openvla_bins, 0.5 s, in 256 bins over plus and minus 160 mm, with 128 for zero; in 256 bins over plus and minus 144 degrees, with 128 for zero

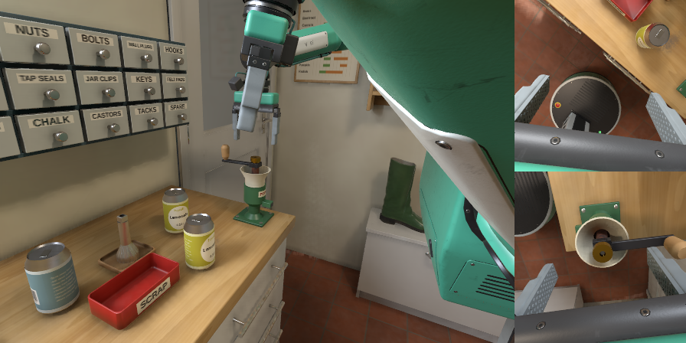R -6 -94 757, -3 94 33, -92 -16 36, 102. L -15 -81 392, -22 93 30, -5 -32 95, 110. Camera 412, 3 -95 -33

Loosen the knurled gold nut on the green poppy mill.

128 164 148 128 129 128 95 128 128 128 128 128 128 255
